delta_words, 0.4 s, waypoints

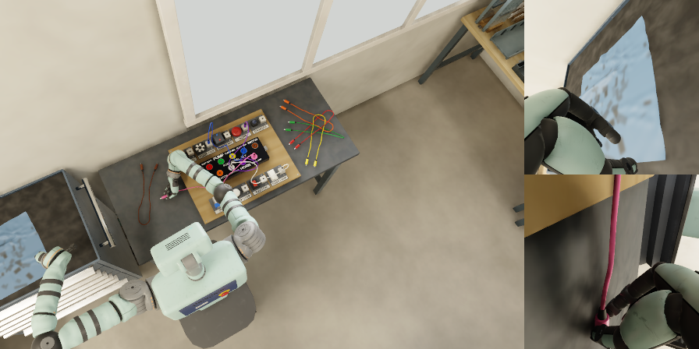R -332 1863 542, -64 69 -34, 46 0 -89, 0, tips 12 31 104, 13 52 107, 6 37 61. L -722 1632 185, -10 97 -24, 93 0 -37, 10, tips 13 -24 104, 13 -56 105, 5 -36 62. Base. Camera 2694, 7 94 33, 100 -7 0

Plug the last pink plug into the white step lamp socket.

R left 1 up 13 away 1 tipaway 0 close 1t502519492i503476490m500500496 L left 1 away 1 tipaway 0t500500500i500500500m500500500 B500500500
